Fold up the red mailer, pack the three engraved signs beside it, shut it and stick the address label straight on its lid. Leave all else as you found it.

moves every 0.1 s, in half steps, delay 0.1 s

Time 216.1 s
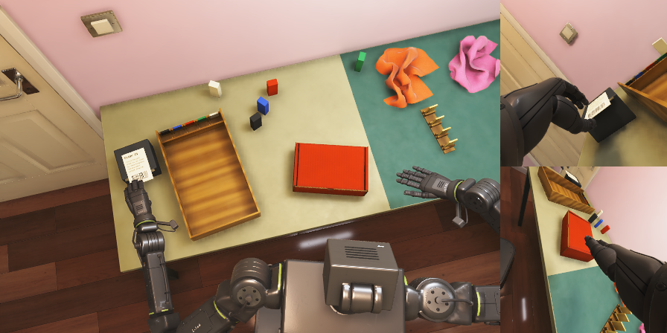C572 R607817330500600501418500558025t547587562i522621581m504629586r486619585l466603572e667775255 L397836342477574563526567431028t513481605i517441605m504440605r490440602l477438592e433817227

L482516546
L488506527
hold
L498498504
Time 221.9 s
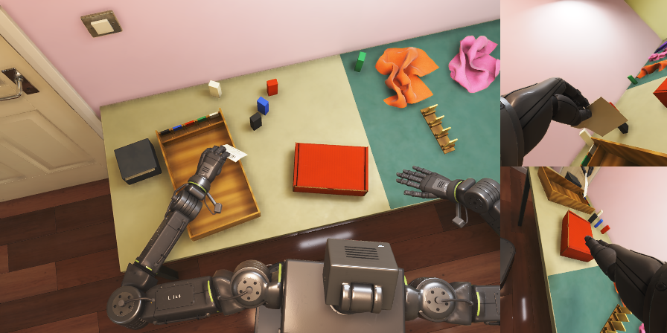C572 R607817330500600501418500558025t547587562i522621581m504629586r486619585l466603572e667776255 L467810360534572560466569436000t513464604i518456605m504454604r490457602l476457592e409786254

L617500528502544498500
L611498529502542498500
L611498531504540500500e524412644
L619498534504542500500t501491497i499508497r500501500e544408659
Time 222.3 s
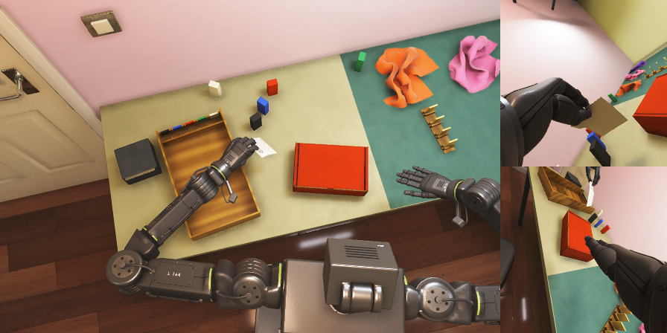C572 R607817330500600501418500558025t547587562i522621581m504629586r486619585l466603572e667776255 L487810365549572550451570448000t513464604i518456605m504454604r490457602l476457592e409780275

L628498537504544500500e562420661
L607498529502538500500e561450629
L569498514
L530498503
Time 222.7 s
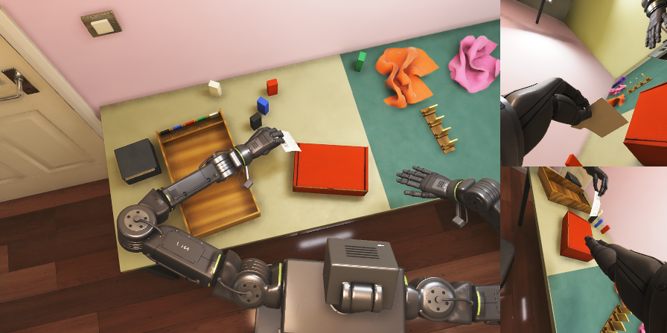C572 R607817330500600501418500558025t547587562i522621581m504629586r486619585l466603572e667775255 L507810370560571538440571462000t513464604i518456605m504454604r490457602l476457592e417767300

Rr500499500
Rr499502497
hold
R498502502500498500500 L506500498500504500500
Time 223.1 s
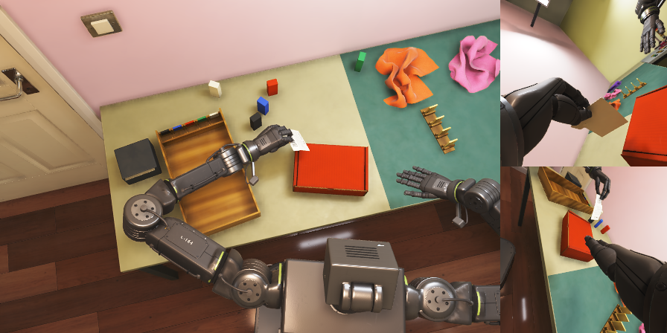C572 R607817329500600501418500558025t547587562i522621581m504629586r486618587l466603572e667775255 L511810371561571535439571465000t513464604i518456605m504454604r490457602l476457592e419766304

R487514517500488502500r500503496 L529500491500518498500e521492530
R475526532501478506500r500503496 L557502483502532496500e537492553
R468536545501472508500 L581504479501544494500t501490496i498508497m500504499r500501500l500501500e550494570
R464542549503470508500 L590506476501548492500e559498575
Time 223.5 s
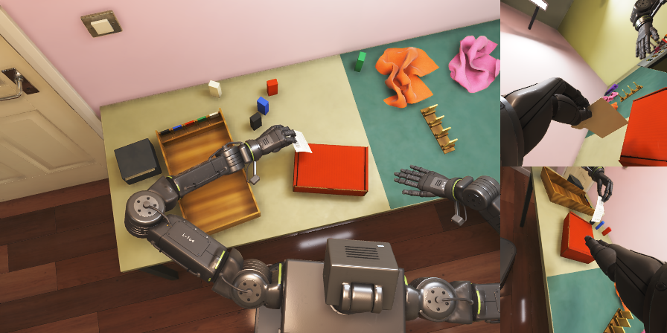C572 R606819332499600501416499553025t547587562i522621581m504629586r485619585l466603572e667775258 L515810370564570531437571469000t513464604i518456605m504454604r490457602l476457592e421765307

R464540549503470508500e489502581 L592504474501550492500e565510577
R464540549503470508500e485502584 L592502472501550492500e573506576
R464538549503470508500 L592506474501550492500e581508577
R462540549505470508500 L588518476501548494500
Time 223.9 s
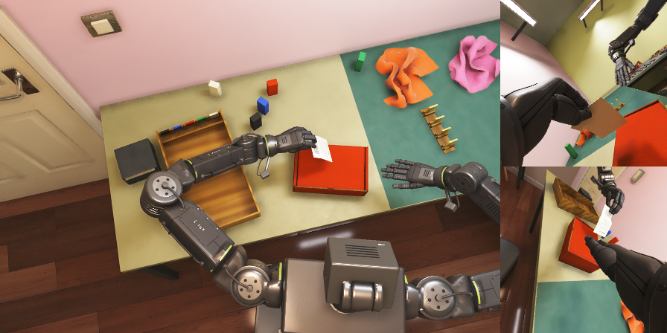C572 R600826340494600501408494538025t547587562i522621581m504629586r485619585l466603572e665776272 L530811366573567512434574488000t512464604i516456605m504455605r490458602l476458592e431765319

R462540549505468508500 L573546480501538494500
R464542549503468508500r500499500 L549574484502526498500
R464540549503468508500r500502497 L515578489500512502500
R464536547503472508500r500503496 L492564495501504506500e511538509
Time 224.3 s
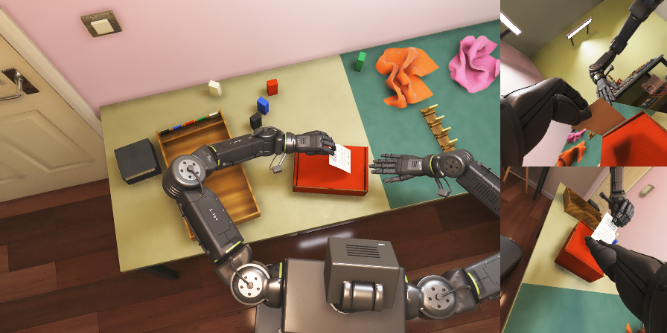C572 R594833349490599501403490521025t547587562i522621581m504629586r485619586l466603572e661777285 L543817362576565495435576504000t512465604i516456605m504455605r490458602l476458592e443769330

R473524532 L484538497e496524498
R485512515502490502500 Le494516497
hold
hold
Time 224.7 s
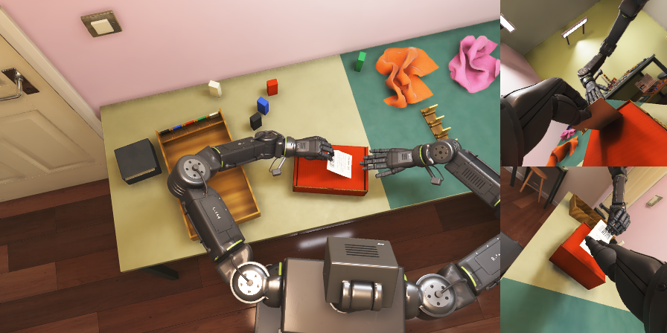C572 R589838355486599500401486508025t547587562i522621581m504629586r486619585l466603572e656781294 L542825361574566493434575505000t512465604i516456605m504455605r490458602l476458592e444774331

hold
R496498498 L496500500
R482502500 L486514501
R466506501 L476528500
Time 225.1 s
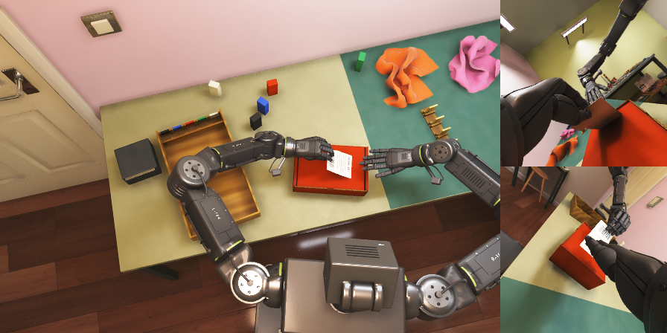C572 R589838355487599500401487508025t547587562i522621581m504629586r486619585l466603572e656781295 L542825361574567494434575505000t512465604i516456605m504455605r490458602l476458592e444774331

R454510502 L472538500
R448510502 L472542500
R450516502 L478538500
R454522502 L484534499
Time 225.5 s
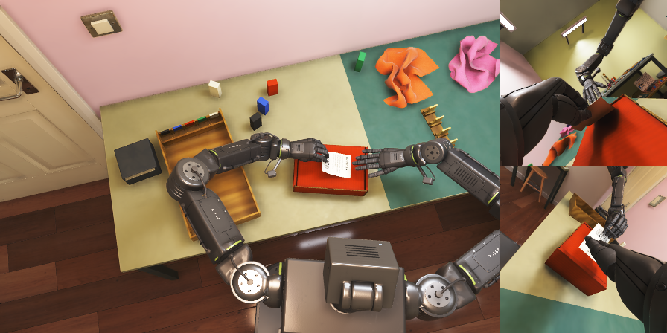C572 R583839356487599500401487508025t547587562i522621581m504629586r486619585l466603572e654782298 L538831362574567493434575505000t512465604i516456605m504455605r490458602l476458592e443777330

R464532501r500499500e480510526 L490532499e502528500
R474542498r500502497e484512521 L494530499e502530498
R484548499 L496522498
R492550499 Lt502489496r500502499
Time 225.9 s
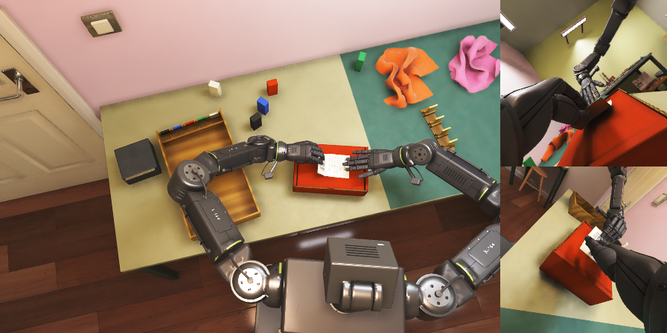C572 R577844356487599500401487508025t547587562i522621581m504629586r486618587l466603572e651783302 L536836362574567493434575505000t512465604i516456605m504455605r490457602l476458592e443781330

R498536498
R500516498m500501499
R500492498m499500500r499498502 Li501507497m500502499r501504498
R494474499r499500499
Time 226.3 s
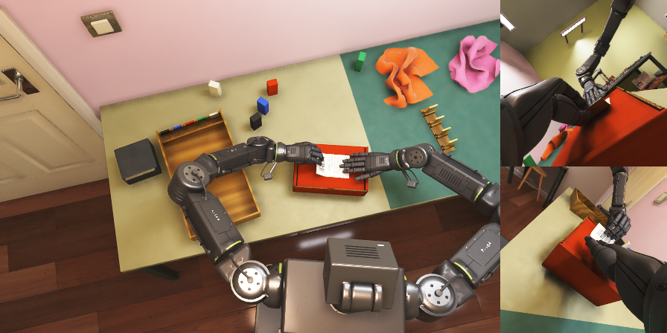C572 R576849356485599501401485508027t547587562i522621581m504632583r486622582l466603572e650786303 L536837362574567494434575505000t512465604i516457605m504456604r489457602l476458592e443783330

R470470501m500498502
R448476502500500498500m500500499
R450498500 Lt501487495l501501499
R468516501m500501498r500502497
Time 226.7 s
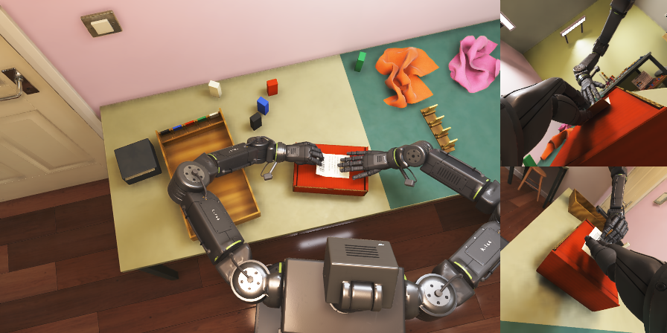C572 R572846357486599501401486508025t547587562i522621581m503628587r485620585l466603572e649785305 L536838362574567494434575505000t513466604i518457605m504456604r490457602l476457592e443783330

R488528499
R498530498e493508507
R500522498e494506504
hold
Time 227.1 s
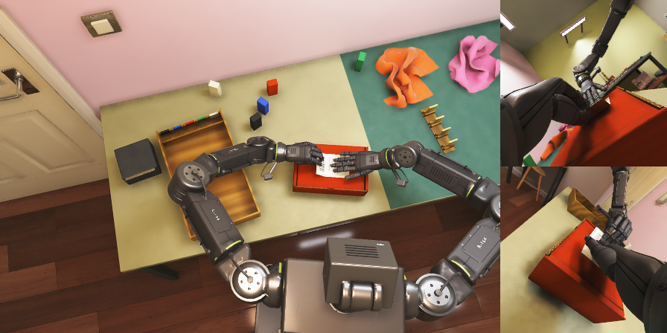C572 R568849357485599501401485508025t547587562i522621581m504629586r485620584l466603572e647786307 L536838362574567494434575505000t513466604i518457605m504456604r490457602l477458591e443783330

R500512498m500496504
Rm500496504r500500499
Rm500496504r500500499
Rm500496504r500500499 Li499506498m500501500
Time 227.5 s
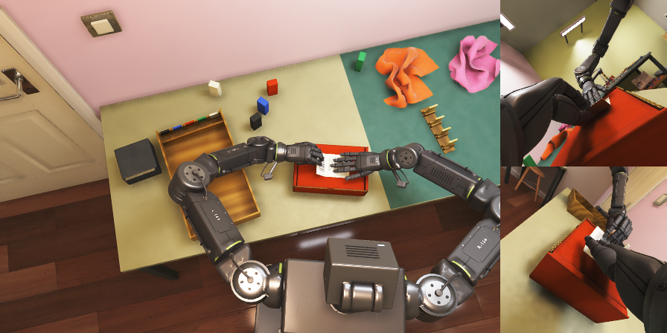C572 R568850357483599502402483508026t547587562i522621581m504630584r485622582l466603572e647787306 L536838362574567494434575505000t513466604i518457605m504456604r490457602l477458591e443783330

Rm500497501r500500498 L500498498t501494498i499503499r500502499
Rm500495504 L500496498t500501500i500500499m500500499r500501500
Rm500496502r500498500 L500494498i500499500m500499500r500499500l500499500
Ri500499501m500494505r500499499 L500492498t500501500i501498500m500498500r500498500l500498500
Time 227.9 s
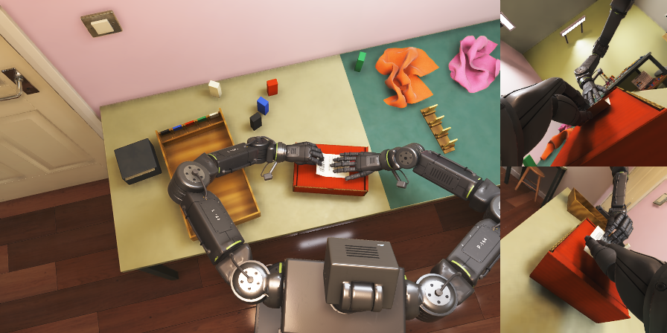C572 R568850357484599501402484508027t547587562i522621580m504631581r485623579l466603572e647787306 L536837362574567494434575505000t512467604i518457604m504456604r490457602l477458591e443783330

Ri500499502m500495505r500498501 L500490498t500502499i500497500m500497500r500497500l500497500
L498490500t500502500i500497500m500497500r500497500l500496500
Ri500498503m500495507r500498503 L492488501t501509500i500491501m500491501r500492500l498489500
L482486502t501515499i500486501m500486501r500488500l499486501
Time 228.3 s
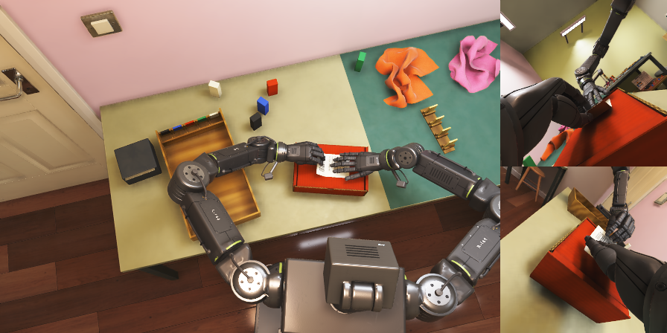C572 R568850357484599501402484508027t547587562i523622580m504631581r485622578l466603572e647787307 L536836362574567493433574505006t512471605i518453605m504452604r490454602l477454591e443782330

Ri500496504m500494508r500498504 L464482501t501521498i500482501m500485501r500485500l499482501
L440478503t500524497i500481500m500483500r500484500l500480500
Ri500497503m500493509 L420470501500498504500t500527496i500482500m500481500r500482501l500481499e449480462
Rm500491510 L407458498499496510500t500529495i500483500m500481500r500480500l500485497e435470449
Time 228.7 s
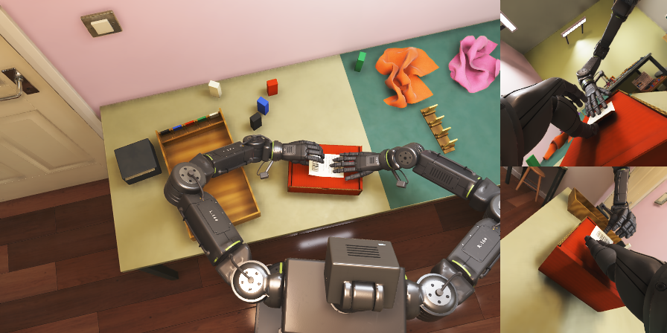C572 R568850357484599501402484508027t547587562i523621580m504632581r485623579l466603572e647787307 L531834362574566493434575505048t513493604i518432606m504432605r490435602l476431592e440781328

R500494498i500497503r500497504 L405450492498490518500t500519497m500488500r500485500l501492497e424464436
R500476498m500492509 L418452485494486527500t499499502l501494498e428458428
R490468499r501497504 L428458480493480535500t499491504e433460425
R468470501i500501500r501499502 L432464474493478539500t500491503l500499500e439462423
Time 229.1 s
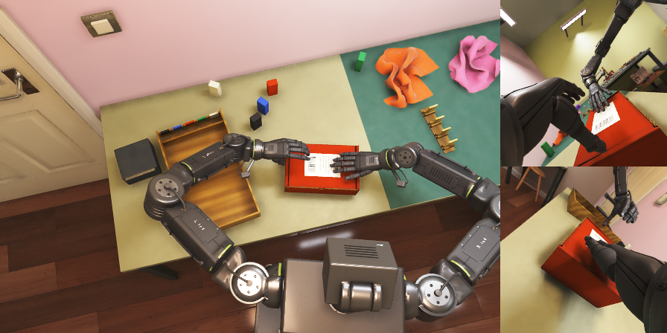C572 R568848357485599501401485508023t547587562i523619583m504627587r485621583l466603572e647786307 L516827361567574497426567500081t513511602i518418606m504417605r490417603l477418589e429775318

R446482503i500502499m500499502r500501499 L433468468493478539500t500495501l500499500e443468419
R432490504i500501499m500504496 L433474462493478539500e451474420
R440502503i500501499 L432478460493478539500t500499500e455482418
R462514501i500502498m500503496r500501499 L434480459493478539500e459492417
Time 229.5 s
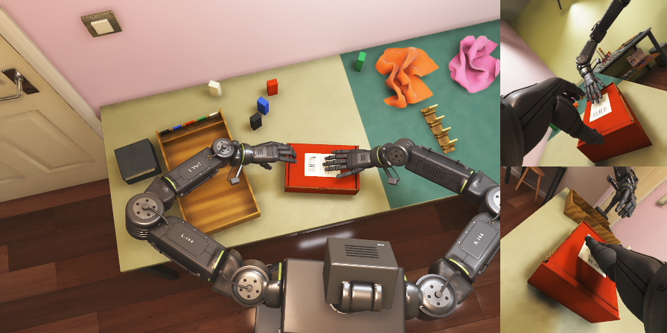C572 R560845358486599500401486508023t547587562i523620583m504626589r485621583l466603572e643784311 L504823356550587501414549487074t513504604i518418606m504417605r490417603l477417588e419770305

R484524499i500501498m500502498 L436482459493478541500e461506417
R498532498i500501498 L436482457491478541500e469516424
R502528498 L436484457491478541500e474526430
R502518498i500502498 L434484459491476541500e476530434
